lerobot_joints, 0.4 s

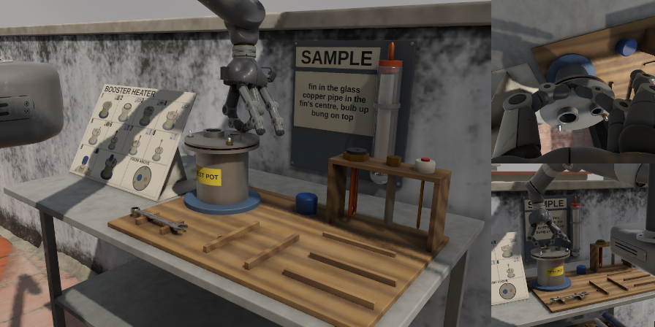R joints -33 69 -30 50 0 88 83, 722 232 182, -11 -11 -99, -15 -98 12, 8, tips 0 -18 158, 30 107 170, 0 14 161, -30 112 167. Torso joints 906. Base. Camera -30 -565 385, 67 70 -26, 72 -69 0
{"j1.pos": -33.1, "j2.pos": 69.0, "j3.pos": -30.3, "j4.pos": 50.4, "j5.pos": -0.3, "j6.pos": 88.1, "j7.pos": 82.9, "grip.pos": 5, "thumb_x.pos": 0.0, "thumb_y.pos": -17.6, "thumb_z.pos": 157.8, "index_x.pos": 30.3, "index_y.pos": 107.1, "index_z.pos": 169.5, "middle_x.pos": 0.0, "middle_y.pos": 13.9, "middle_z.pos": 161.1, "ring_x.pos": -30.3, "ring_y.pos": 112.3, "ring_z.pos": 166.5, "t1.pos": 906.3, "forward.pos": 0.0, "left.pos": 0.0, "turn_left.pos": 0.0}

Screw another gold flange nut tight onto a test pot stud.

{"j1.pos": -29.1, "j2.pos": 64.0, "j3.pos": -19.6, "j4.pos": 56.6, "j5.pos": -4.9, "j6.pos": 78.7, "j7.pos": 37.4, "grip.pos": 10, "thumb_x.pos": 0.0, "thumb_y.pos": -21.2, "thumb_z.pos": 157.8, "index_x.pos": 30.3, "index_y.pos": 107.5, "index_z.pos": 169.1, "middle_x.pos": 0.0, "middle_y.pos": 16.6, "middle_z.pos": 161.1, "ring_x.pos": -30.3, "ring_y.pos": 112.0, "ring_z.pos": 166.6, "t1.pos": 905.3, "forward.pos": 0.0, "left.pos": 0.0, "turn_left.pos": 0.0}
